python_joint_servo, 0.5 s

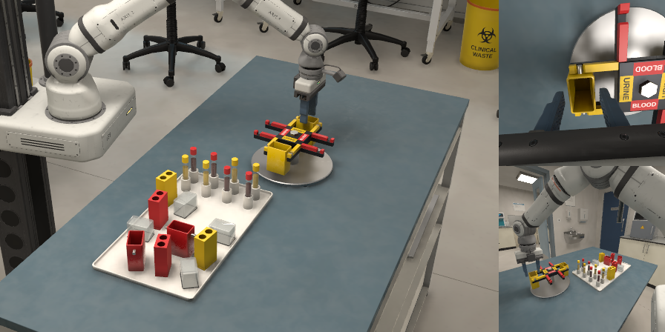R joints -15 48 77 0 55 30, 686 170 121, 0 0 -100, -26 -97 0, 46. Torso joints 570. Base. Camera 920 -1674 1093, -18 83 -53, 97 23 3
arm.servo_j([-0.267, 0.846, 1.342, -0.006, 0.953, 0.531])
arm.gripper.move(0.046)
torso.move(0.570)
base.move(0.000, 0.000, 0.000)

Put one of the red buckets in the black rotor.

arm.servo_j([-0.157, 0.686, 1.506, 0.001, 0.950, 0.408])
